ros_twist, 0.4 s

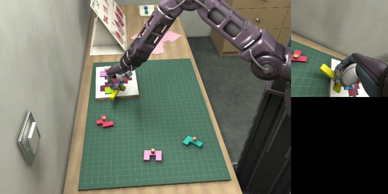R 147 -672 88, 1 0 -100, 4 -100 0, 6, tips 13 28 104, 20 46 105, 5 48 105, -9 34 52, -18 33 47. Base. Camera 859 -207 788, -67 -32 -67, -42 91 -1

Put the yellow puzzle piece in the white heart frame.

twist: {linear: {x: -0.202, y: -0.125, z: -0.004}, angular: {x: 0.02, y: 0.00, z: 0.82}}
gripper: {position: 0.000}
thumb: {thumb_x: 0.000, thumb_y: 0.000, thumb_z: 0.000}
index: {index_x: 0.000, index_y: 0.000, index_z: 0.000}
middle: {middle_x: 0.000, middle_y: 0.000, middle_z: 0.000}
ring: {ring_x: 0.000, ring_y: 0.000, ring_z: 0.000}
little: {little_x: 0.000, little_y: 0.000, little_z: 0.000}
cmd_vel: {linear: {x: 0.000, y: 0.000}, angular: {z: 0.000}}
